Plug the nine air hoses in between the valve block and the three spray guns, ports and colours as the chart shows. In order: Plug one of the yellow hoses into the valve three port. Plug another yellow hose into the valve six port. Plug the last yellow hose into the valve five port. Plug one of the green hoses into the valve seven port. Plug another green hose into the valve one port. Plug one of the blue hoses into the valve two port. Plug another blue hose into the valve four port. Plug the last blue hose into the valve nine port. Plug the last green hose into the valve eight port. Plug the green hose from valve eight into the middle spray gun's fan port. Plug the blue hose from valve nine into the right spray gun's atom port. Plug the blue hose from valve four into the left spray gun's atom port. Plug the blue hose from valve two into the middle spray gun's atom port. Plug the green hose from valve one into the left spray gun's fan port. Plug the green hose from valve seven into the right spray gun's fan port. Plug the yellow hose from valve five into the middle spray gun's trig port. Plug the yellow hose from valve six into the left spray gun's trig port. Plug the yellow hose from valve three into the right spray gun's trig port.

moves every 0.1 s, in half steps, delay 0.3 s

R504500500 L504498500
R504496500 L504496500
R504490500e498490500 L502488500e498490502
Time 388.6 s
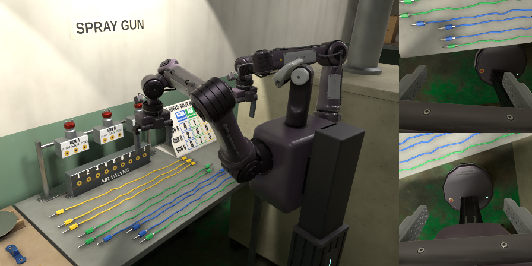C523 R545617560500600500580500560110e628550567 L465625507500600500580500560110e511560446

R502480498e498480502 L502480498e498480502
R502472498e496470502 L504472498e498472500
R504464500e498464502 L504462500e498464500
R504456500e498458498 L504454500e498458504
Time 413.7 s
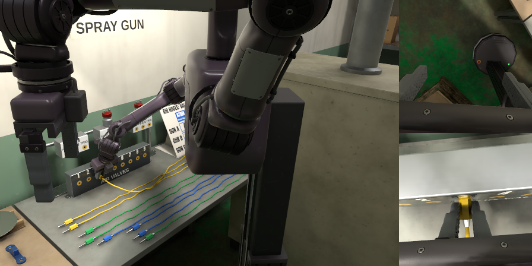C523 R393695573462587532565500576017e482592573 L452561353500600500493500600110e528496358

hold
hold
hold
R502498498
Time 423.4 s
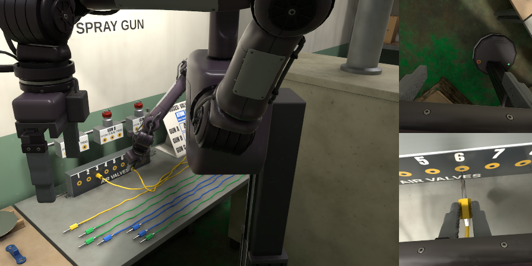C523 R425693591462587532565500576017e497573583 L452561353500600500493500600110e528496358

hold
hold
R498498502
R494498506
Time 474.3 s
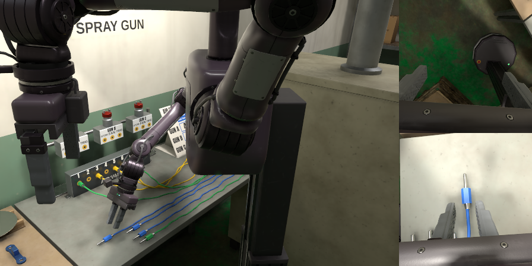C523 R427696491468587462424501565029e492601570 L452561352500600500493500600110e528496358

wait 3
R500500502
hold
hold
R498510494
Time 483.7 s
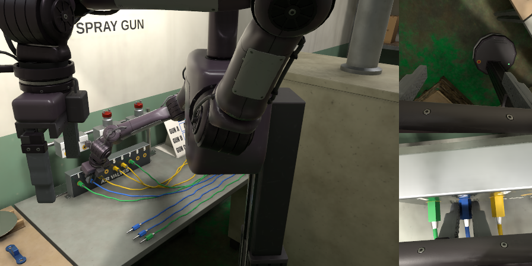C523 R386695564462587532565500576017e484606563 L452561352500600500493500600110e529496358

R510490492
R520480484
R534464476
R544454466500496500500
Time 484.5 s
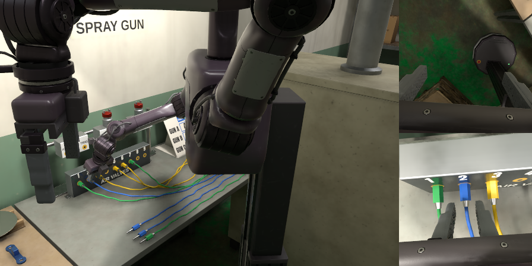C523 R392687559462587532564500577029e490604567 L452561352500600500493500600110e529496358

R544502464500464500500
R544502464500464500500
R546504462500464500500
R546502462500464500500
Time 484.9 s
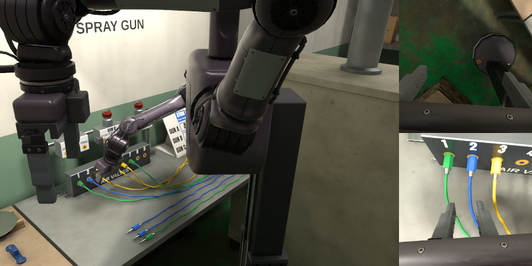C523 R403684549455587523546500589029e497596574 L452561352500600500493500600110e528496358

R548502464500464500500
R548502464500464500500
R546502464500464500500
R546502464500464500500
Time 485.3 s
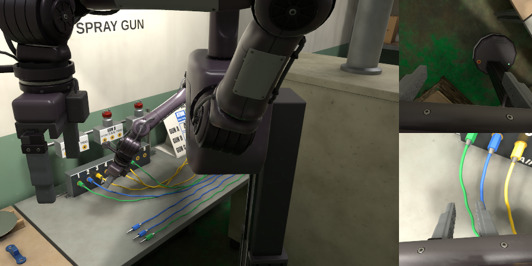C523 R412685541451587510519500598029e500588579 L452561352500600500493500600110e528496358

R546502464500464500500
R548502464500464500500
R548504464500464500500
R548504464498464500500
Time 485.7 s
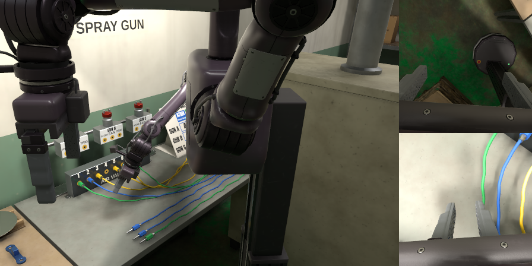C523 R422685533450587496492500600029e502581582 L452561352500600500493500600110e528496358

R548502464498466500500
R550502464500466500500
R550502464500464500500
R548502464500464500500
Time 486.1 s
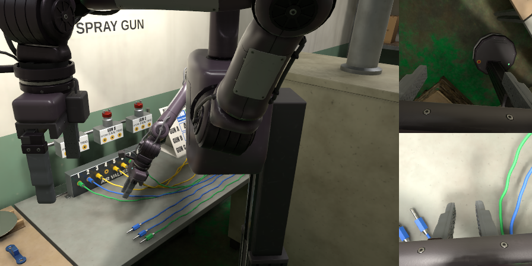C523 R432686525453587482465500594029e502576583 L452561352500600500493500600110e528496358

R548506464500464500500
R548510464500464500500
R536524464500472500500
R520544468500480500500
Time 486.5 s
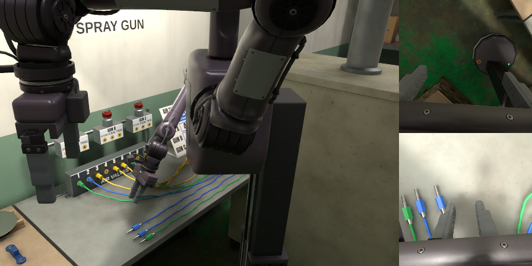C523 R441687518459587472444500583029e503574583 L452561352500600500493500600110e528496358

R506546476500490500500
R498536486500496500500
R496518494
R500506498
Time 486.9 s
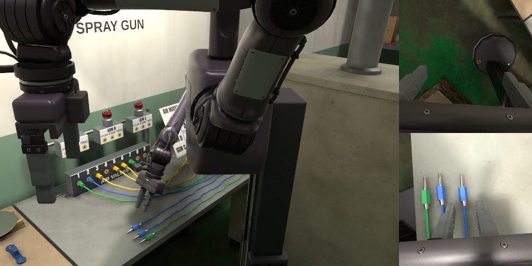C523 R450693509467587463425500566029e504581582 L452561352500600500493500600110e528496358

hold
hold
R498510496
R494522490
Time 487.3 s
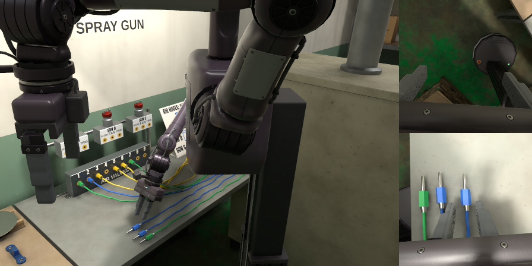C523 R449698507468587462424500565029e505587580 L452561352500600500493500600110e528496358

R490530486e496534484
R488534486e494536482
R488530486
R494522490
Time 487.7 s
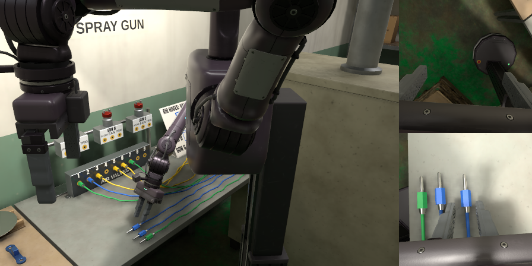C523 R448700506468587462424500565029e505590578 L452561352500600500493500600110e528496358

R498510496
hold
hold
R502498500498502500472
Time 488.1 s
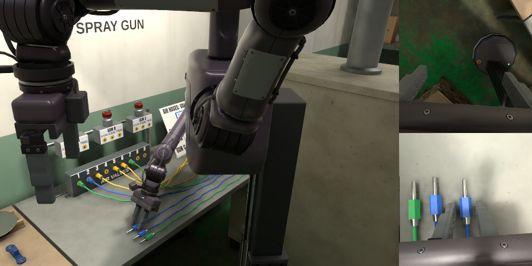C523 R446707503468587462424500565029e505597575 L452561352500600500493500600110e528496358

hold
R500498500500500500500
hold
hold
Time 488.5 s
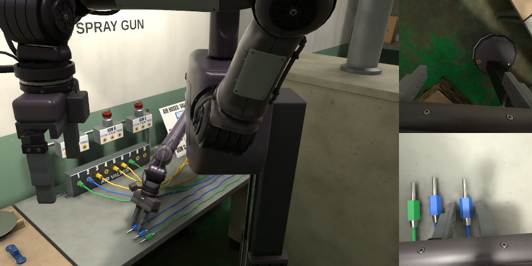C523 R446707503468587462424501566029e505597574 L452561352500600500493500600110e528496358

hold
hold
hold
R502484500
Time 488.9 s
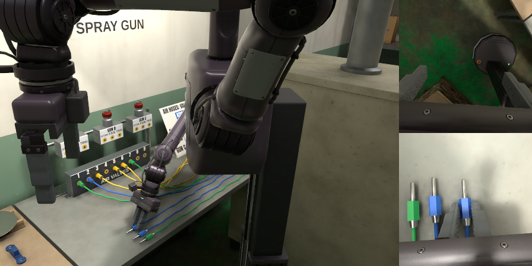C523 R446707503468587462424501565017e505597574 L452561352500600500493500600110e528496358

R504464502
R506444508500506500500
R506434514500512500500
R498440526500522500500
R488454540500532500500
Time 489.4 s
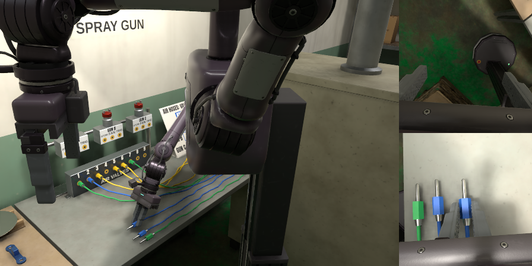C523 R446702504467587462425500566017e504594576 L452561352500600500493500600110e528496358

R480474548500536500500
R474488552500536502500
R472494552500534502500
R472496552500534500500
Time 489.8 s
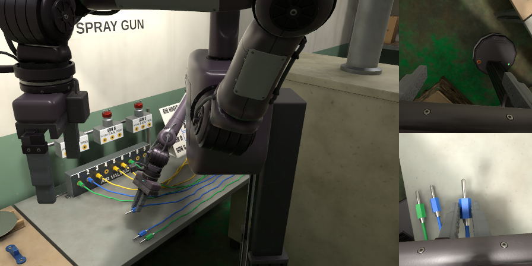C523 R445691510461587469439501579017e504582581 L452561352500600500493500600110e528496358

R474494552500536500500
R476494552502536500500
R474494552502536500500
R474496552500536500500
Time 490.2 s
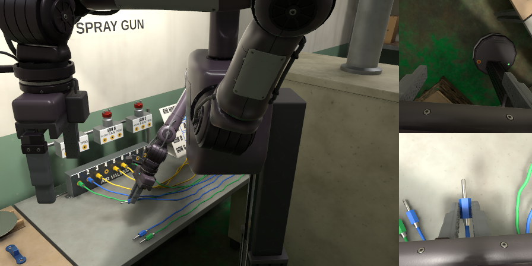C523 R438689522454587480462501592017e504578583 L452561352500600500493500600110e528496358

R474496552500536500500
R474494554500536500500
R476494552500534500500
R476494550502534500500
